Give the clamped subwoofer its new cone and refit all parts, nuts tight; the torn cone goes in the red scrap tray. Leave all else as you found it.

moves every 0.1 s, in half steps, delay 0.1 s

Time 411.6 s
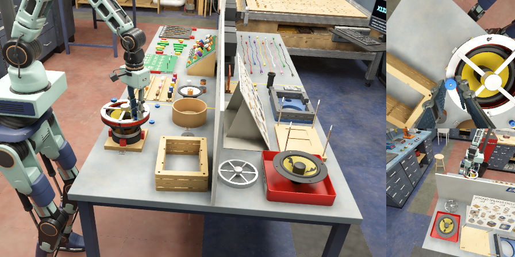C532 R453666542499600500429500571023e391538565

R504500501502612500500
R504500501500608500500
R504500499500576500500
R504500499500530500500
R504500499500508498500
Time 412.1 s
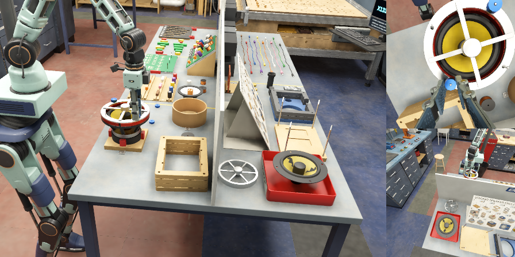C532 R453666542500600500511500599023e392539571

hold
hold
R504500499500500500510
hold
hold
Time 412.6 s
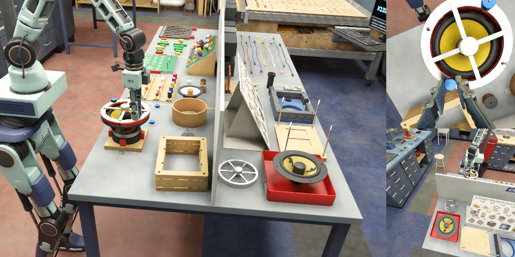C532 R453666542500600500518500598023e392539571

hold
R498498500500498500500
R500498500500460498500
R500500500500414498500
R500500498500390498500
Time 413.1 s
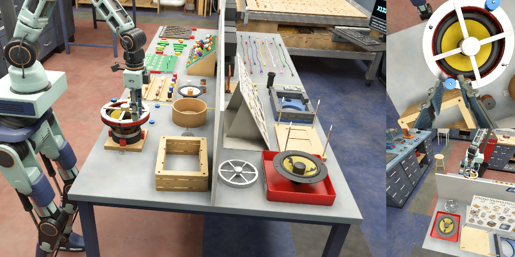C532 R453666542500600500506500600034e392539570

R500500500500382498500
R500500500498382499500
R500500500498384499500
R500500500498384500500
R500500498498384500500
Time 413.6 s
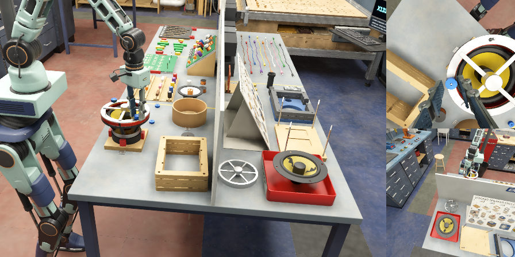C532 R453666542501600500415500552034e390538564

R500500500500384500500
R498500500500384500500
R500498500500382500500e491500471
R500500500500384500500
R500500498500384498500
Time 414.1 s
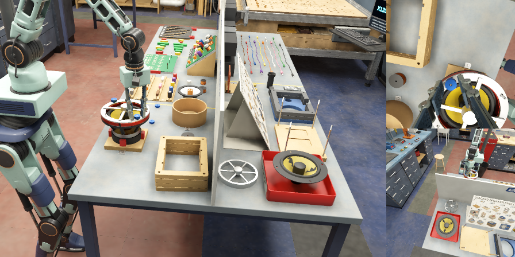C532 R453666542500600500415500447034e388538557

R498500500498384499500
R498500500498384500500
R500500500500382500500
R501500498500382500500
R500500498498384500500
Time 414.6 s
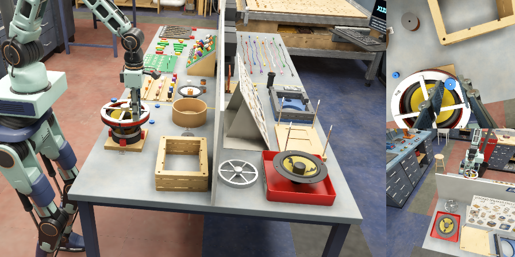C532 R453666542500600500509500400034e387538551

R500502500498384500500e494504468
R500502500500384500500
R498500499500382500500
R498500500500382500500
R498500500500382500500
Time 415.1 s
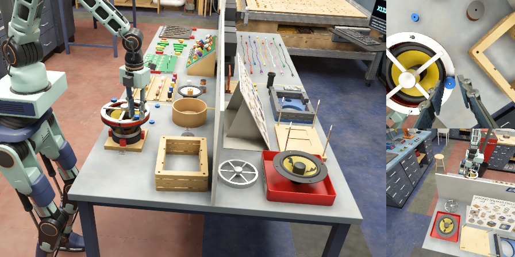C532 R453666541500600500593500464034e385539543

R500500500500384500500
R500502500498384500500
R500502500498386500500
R500500500500422500500
hold
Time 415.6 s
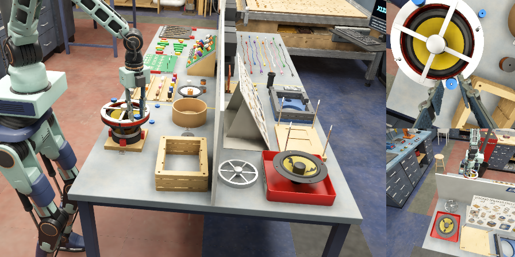C532 R453666542500600500575500566034e384541535

R500500500500496500500
R500500500500500500500
hold
R500500500500500500486
hold
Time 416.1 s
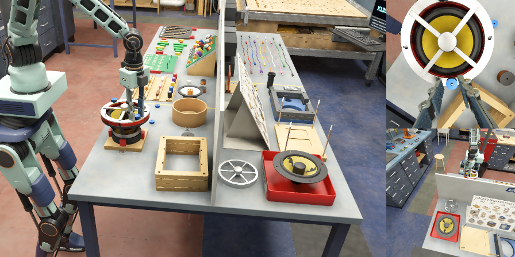C532 R453666542500600500565500576033e383542534

hold
hold
R497500497500504500500
R497500497500540500495
R496500499500588500500
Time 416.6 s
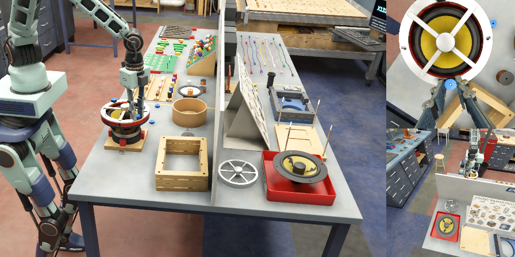C532 R453666542500600500565499576024e384542534

R496500499500614500500
R496498501500618500500
R497498503500620500500
R497498505502618500500
R497498505502618500500
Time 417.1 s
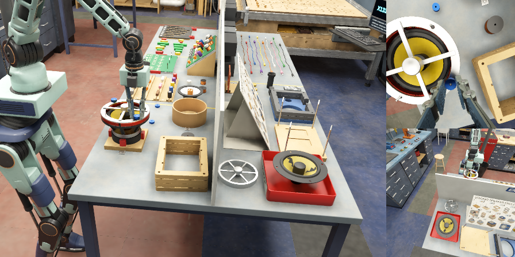C532 R453667542500600500598500478023e385539543

R500498506502620500500
R500498508502620501500
R502498508502620501500
R504498509502618500500
R504498509502620500500
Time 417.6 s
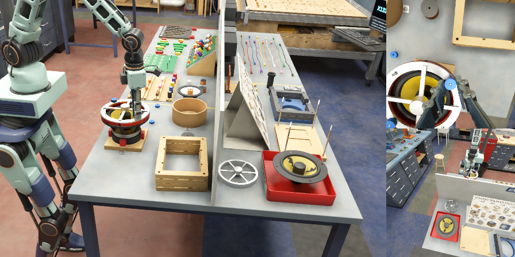C532 R453667542500600500524500403023e387538550

R506498509502618500500
R508498508502618500500
R508498506502620500500
R510498506501620498500
R510498506501618498500
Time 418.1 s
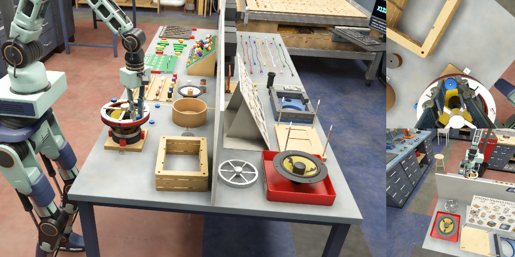C532 R453667542499600500423499436023e389538557

R511498503501618498500
R511498503501620498500
R511498501501620498500
R509498502501618498500
R508498500501620498500
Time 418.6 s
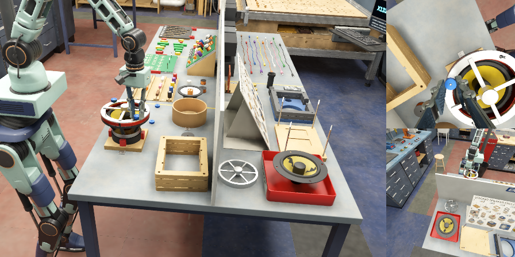C532 R453667542499600500408499540023e391538563

R508498500500620500500e504500517
R506498500500618500500e505502519
R504498499502618500500
R504498499502616500500
R502498500500580500500
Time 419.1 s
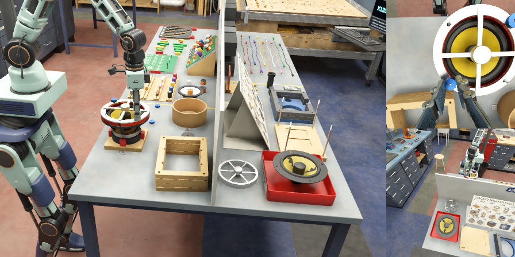C532 R453667542500600501494499600023e392539569

hold
R502498500500508498500
hold
hold
R504498499500500500510
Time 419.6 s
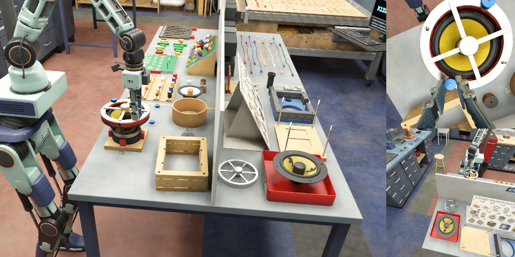C532 R453667541500600500519500598023e392539571

hold
R500500500
hold
R499500502500496500500
R500500500500460500500
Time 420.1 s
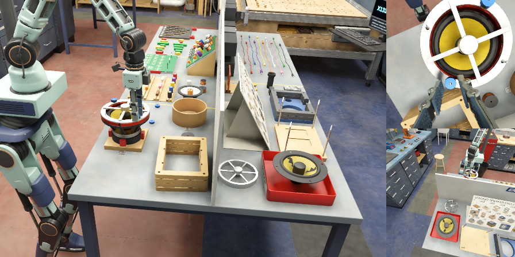C532 R454666541500600500519500598034e392539571

R500500500500414498500
R500500498500390498500
R498500499498384499500
R500500500498384499500
R500500500498382499500
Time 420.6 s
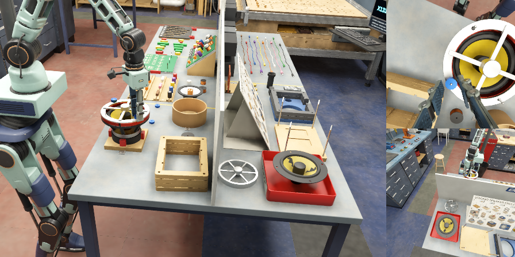C532 R453667541500600500447500585034e391538566

R500498500500384500500
R500500500500384500500
R500500500500384500500
R498500500498384500500
R500500498498384499500
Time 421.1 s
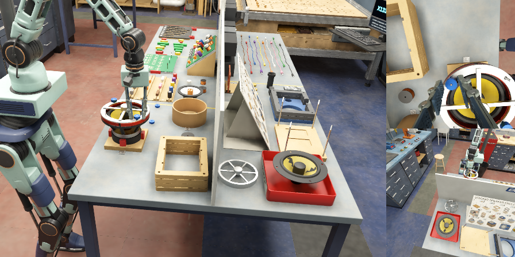C532 R453666542500600500402500479034e389538560

R500500498500384498500e492500469
R500500500500382500500
R498500500498384500500
R498500500498382500500
R500500500500382500500
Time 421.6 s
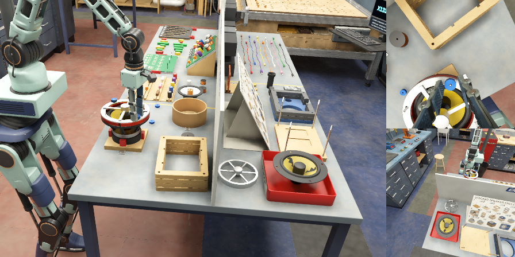C532 R453666542500600500475500403034e387538554

R500500498500382500500
R500500500500384500500
R498500500498384500500
R500502500498384500500
R500502500500382500500e494506467
